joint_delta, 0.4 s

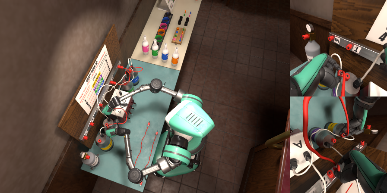R joints 104 12 -92 61 80 -62 -62, 679 -8 372, 69 -36 -62, 0 87 -50, 5, tips 14 34 124, 15 62 125, 7 45 62, -10 43 56, -22 42 51. L joints 85 46 -89 107 27 -69 140, 621 122 290, 55 -47 -69, -64 -77 0, 4, tips 5 -32 123, 17 -57 126, 7 -45 62, -10 -43 56, -22 -42 51. Torso joints 294. Base. Camera 108 473 1857, 18 -41 -89, -95 -32 -4

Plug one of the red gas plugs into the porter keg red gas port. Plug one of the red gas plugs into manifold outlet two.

R493509501505500505497495t507535483i507467484m500500500r500499500l501499501 L502504505506514497498496t515465484i507537479m500500501r500500500l500500500 B500500500
